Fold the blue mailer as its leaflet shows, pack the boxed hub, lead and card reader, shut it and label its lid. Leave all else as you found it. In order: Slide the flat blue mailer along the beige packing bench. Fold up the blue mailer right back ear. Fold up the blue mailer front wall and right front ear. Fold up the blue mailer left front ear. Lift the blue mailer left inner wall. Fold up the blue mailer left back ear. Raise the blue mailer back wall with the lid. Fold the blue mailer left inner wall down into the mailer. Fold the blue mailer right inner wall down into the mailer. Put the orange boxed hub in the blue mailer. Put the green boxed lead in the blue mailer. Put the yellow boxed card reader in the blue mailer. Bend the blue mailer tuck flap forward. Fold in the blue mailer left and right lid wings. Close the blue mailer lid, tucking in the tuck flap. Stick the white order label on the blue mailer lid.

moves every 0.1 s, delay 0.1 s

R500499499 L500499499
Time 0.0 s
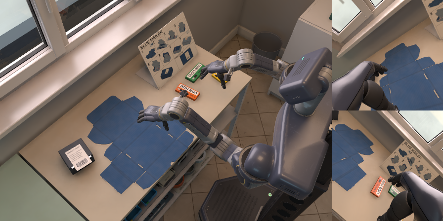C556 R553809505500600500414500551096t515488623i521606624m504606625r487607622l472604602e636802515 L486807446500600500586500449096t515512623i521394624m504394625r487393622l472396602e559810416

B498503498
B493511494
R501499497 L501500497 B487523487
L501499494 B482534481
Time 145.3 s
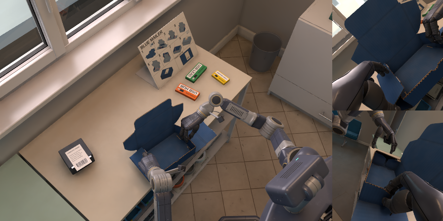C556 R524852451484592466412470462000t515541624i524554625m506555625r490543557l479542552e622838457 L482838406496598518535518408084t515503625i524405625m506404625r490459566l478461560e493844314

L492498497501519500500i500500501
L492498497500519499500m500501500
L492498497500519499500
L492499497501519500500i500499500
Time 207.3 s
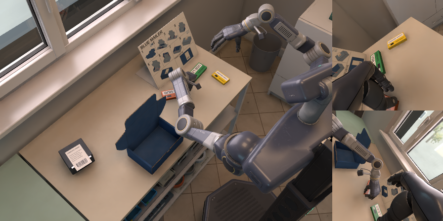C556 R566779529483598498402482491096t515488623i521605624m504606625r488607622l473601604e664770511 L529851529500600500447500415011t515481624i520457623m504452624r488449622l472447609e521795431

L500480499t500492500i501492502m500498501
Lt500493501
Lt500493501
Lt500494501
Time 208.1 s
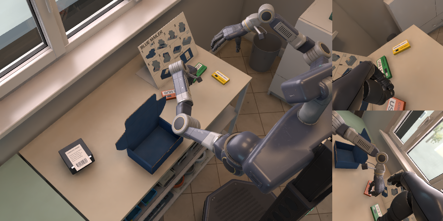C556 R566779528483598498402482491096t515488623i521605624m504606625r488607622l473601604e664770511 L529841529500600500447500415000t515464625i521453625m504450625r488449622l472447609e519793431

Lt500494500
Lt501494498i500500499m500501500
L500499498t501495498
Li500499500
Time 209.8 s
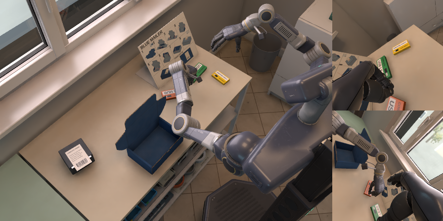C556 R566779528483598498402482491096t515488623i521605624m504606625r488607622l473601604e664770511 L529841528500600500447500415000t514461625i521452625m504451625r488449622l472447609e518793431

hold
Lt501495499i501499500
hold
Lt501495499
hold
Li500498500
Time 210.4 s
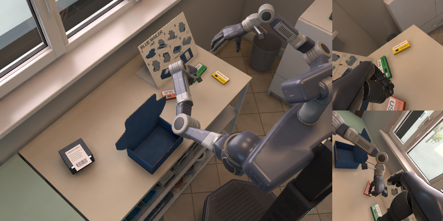C556 R566779528483598498402482491096t515488623i521605624m504606625r488607622l473601604e664770511 L529841528500600500447500415000t514461625i521452625m504451625r488449622l472447609e518793431

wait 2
L498499497500497500500
L496499496500493500500t500497499i500497501m500499500r500499500l500499500
L495499495500492500500t500503499i501490501m500493500r500494500l500494500
L495498495500492500500t500502500i501492501m500494500r500496500l500495500
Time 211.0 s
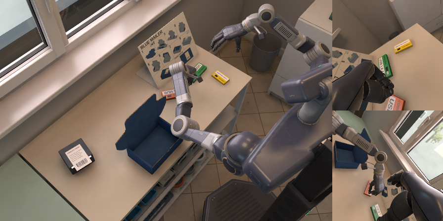C556 R566779528483598498402482491096t515488623i521605624m504606625r488607622l473601604e664770511 L528841528500600500454500411000t514461624i521449626m504449625r488447622l472446609e517794429

L496498495500492500500t500510500i500488499m500488500r500489500l500491500
L496498496500492500500t500504500i500495499m500495500r500495500l501495500
L495499496501492500500t501508500i499491500m500491500r500491500l501491500
L495498495501493500500t501504500i500495500m500496500r500496500l500495500
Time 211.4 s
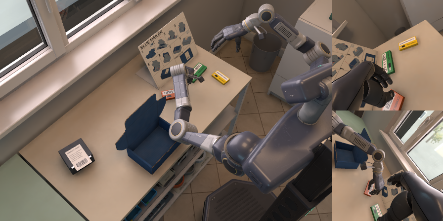C556 R566779528483598498402482491096t515488623i521605624m504606625r488607622l473601604e664770511 L526840526500600500465501406015t514468624i522438625m504439625r488438622l473437609e515797425

L495498495500493500500t500507500i500492500m500492500r500493500l500492500
L496499496500492500500t500503500i500497500m500496500r500496500l500496500
L496499495500492500500t500506500i499494500m500494500r500493500l500493500
L495498495500492500500i499497500r500496500l500496500
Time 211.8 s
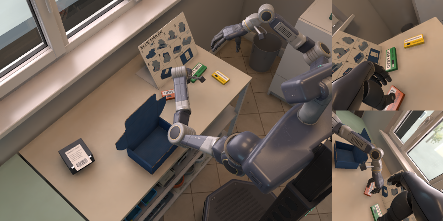C556 R566779528483598498402482491096t515488623i521605624m504606625r488607622l473601604e664770511 L524840525500600500475501403027t515474624i521432625m504432625r488432622l473430610e514798423

L495498496500492500500t500506500i500494500m500494500r500494500l500494500
L495499496500493500500i500497500m500496500r500497500l500497500
L495499496500493500500t500506500i500494500m500494500r500495500l500495500
L496499495500492500500i500496500m500496500
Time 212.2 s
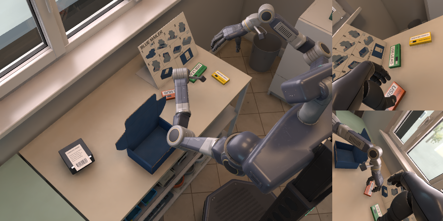C556 R566779528483598498402482491096t515488623i521605624m504606625r488607622l473601604e664770511 L521840524501600501486501401039t515480624i521426625m504426625r488426622l472424610e513799421

L496499495500492500500t500506500i500494500m500495500r500494500l500494500e497500497
L496498496500492500500i500497500e497498498
L495497496500492500500t500505500i500495500m500495500r500494500l500495500
L496498496500493500500i500497500r500497500
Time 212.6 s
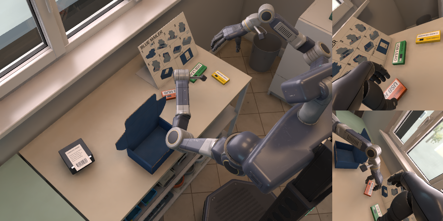C556 R566779528483598498402482491096t515488623i521605624m504606625r488607622l473601604e664770511 L520839522501600501499501400051t514486624i521420625m504420625r488419622l472417610e512800419

L495499496500493500500t501506500i500494500m500494500r500495500l500495500
L495499495500492501500t501503500i500497500m500497500r500497500l500497500
L495499495500492500500t500506500i500494500m500495500r500494500l500495499
L496499496500492500500t500503500i500497500m500497500r500497500l501498499
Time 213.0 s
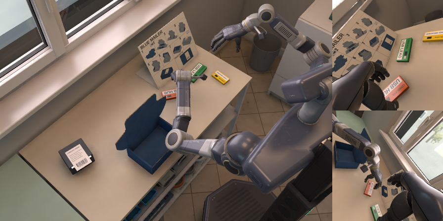C556 R566779528483598498402482491096t515488623i521605624m504606625r488607622l473601604e664770511 L517839521500600500510500401062t515491624i521415625m504415625r488414622l472411609e512801417

L496498496500492500500t500506500i500494500m500494500r500494499l500495498
L496498496500492500500t500503500i500497500m500497500r500497499l500497499
L495498495500492500500t500506500i500494500m500494500r500494500l499493497
L495499496500493500500i500496500
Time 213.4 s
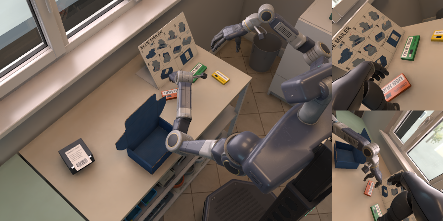C556 R566779528483598498402482491096t515488623i521605624m504606625r488607622l473601604e664770511 L515838519500600500522500403073t515497624i521409625m504409625r488408621l473408608e512802417

L497499497
hold
hold
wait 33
L498511508
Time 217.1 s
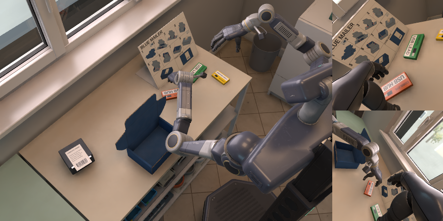C556 R566779528483598498402482491096t515488623i521605624m504606625r488607622l473601604e664770511 L514838519500600500527500404081t515501624i521405625m504405625r488405622l473407608e512802416

L496523517
L495529519
L495529515
L497528508
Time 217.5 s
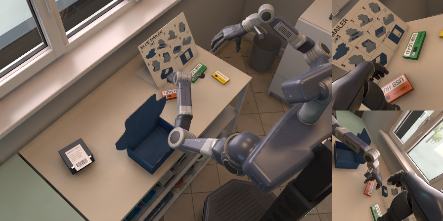C556 R566779528483598498402483491096t515488623i521605624m504606625r488607622l473601604e664770511 L513847524501600500527500404081t515501624i521405625m504405625r488405622l473407608e515802421

L499525502
L500520499e504502503
L500514499e502500502
L500507499
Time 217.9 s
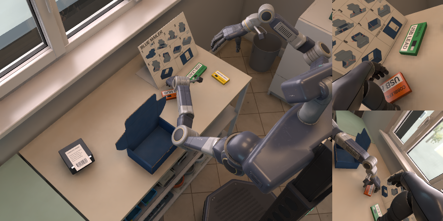C556 R566779528483598498402482491096t515488623i521605624m504606625r488607622l473601604e664770511 L512858527501600500527500404081t515501624i521405625m504405625r488405622l473407608e518803423

hold
hold
Lt500495500i500504500m500505500r500503500l500505501
Lt500494500i500505500r500504500l500506501
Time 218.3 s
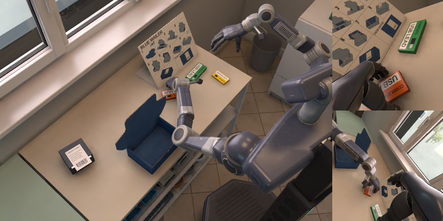C556 R566779528483598498402482491096t515488623i521605624m504606625r488607622l473601604e664770511 L512860527500600500527500404081t515501624i521405625m504405625r488405622l473408608e519803423

Lt500494500i500505500m500505500r500504500l500505501
Lt500494500i500505500m500505500r500504500l499500499
Lt500494500i500505500m500505500r500504500l499498499
Lt500495500i500505500m500505500r500504500l499497498
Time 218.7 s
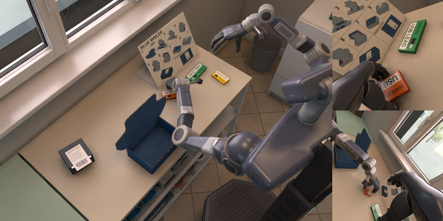C556 R566779528483598498402482491096t515488623i521605624m504606625r488607622l473601604e664770511 L512860527500600500527500404066t515493624i521412625m504412625r488410622l474418611e519803423

Lt500495500i500505500m500505500r500504500l499496498
Lt500496500i500505500m500505500r500505500l499496498
Lt500496500i500505500m500505500r500505500l499492498
Lt500501500i500505500m500505500r500505500
